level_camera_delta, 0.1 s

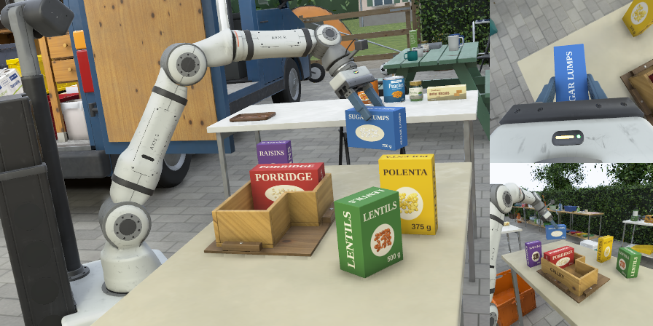R 288 264 1471, 42 80 -42, -71 0 -71, 57. Base. Camera 442, -3 23 97, 99 12 0

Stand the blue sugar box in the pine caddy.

R459484468500517500495 B500500500
